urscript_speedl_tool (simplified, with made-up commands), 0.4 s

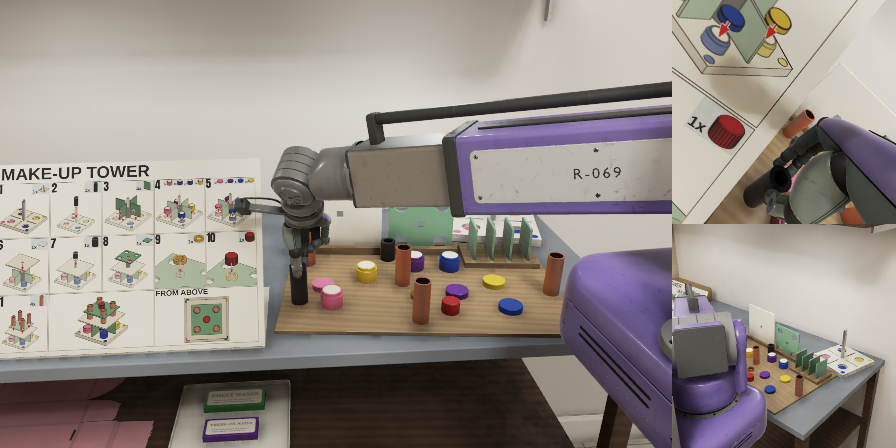R -68 459 889, 0 100 0, 1 0 100, 23, tips 16 30 122, 23 68 123, 6 67 123, -8 30 75, -17 31 66. Base. Camera 538, 0 39 92, 100 1 0

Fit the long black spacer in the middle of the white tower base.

speedl(in_tool([-0.002, 0.004, -0.098, 0.00, 0.00, 0.00]), a=5)
rq_move(233)
set_thumb([-0.001, -0.003, 0.000])
set_index([0.000, -0.002, 0.000])
set_middle([0.000, 0.000, 0.000])
set_ring([0.001, -0.003, -0.010])
set_little([-0.001, -0.003, -0.015])
set_base([0.000, 0.000, 0.000])
